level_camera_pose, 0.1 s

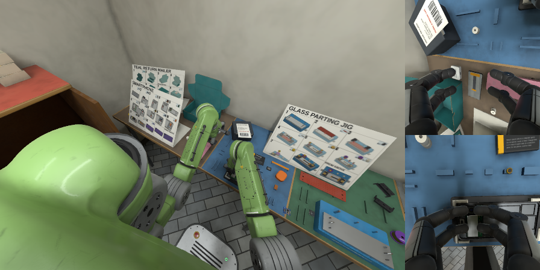R 179 678 323, 12 98 16, 84 -2 -54, 8, tips 18 -14 129, 18 10 128, -18 15 131, -18 -15 131. L 77 582 496, 24 90 37, -49 44 -76, 59, tips 18 37 138, 18 -37 138, -18 -38 138, -18 38 138. Base. Camera 696, 0 76 65, 100 0 0
R545669331512598516584498446008t500500500i500500500m500500500r500500500 L519646374524590537451544424059t500500500i500500500m500500500r500500500 B500500500

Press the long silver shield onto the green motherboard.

R545670331512598516584498447009t500499501i500502501m500497498r500503498 Li500500499
